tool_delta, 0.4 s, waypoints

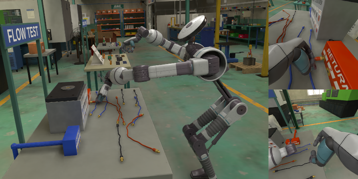R -84 314 2258, -20 83 -52, -93 1 37, 10, tips 24 37 133, 26 79 135, 8 54 93. L -343 662 1942, -59 81 -2, -19 -12 97, 0, tips 25 -47 133, 28 -66 136, 9 -56 78. Base. Camera 667, -1 28 96, 100 5 0

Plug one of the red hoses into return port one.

R500501501500500500499t500499500i500500501m500500500 L512500514500500500500t502485492i504515490m500500499 B500500500
